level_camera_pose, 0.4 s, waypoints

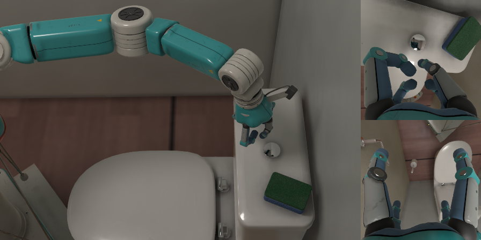R -451 866 288, 0 100 0, 78 0 62, 126, tips 0 -73 123, 72 0 123, 0 72 123, -72 0 123. L 121 1040 589, 25 96 -13, 79 -28 -55, 7, tips 0 2 124, 19 0 91, 0 -19 91, -19 0 91. Camera 1125, -5 85 52, 100 6 0
R387716322500600500578500562126t500500500i500500500m500500500r500500500 L530760397525596487579472445007t500500500i500500500m500500500r500500500

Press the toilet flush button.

R387717322 L520750398524596487579473445007t500499499i500500501
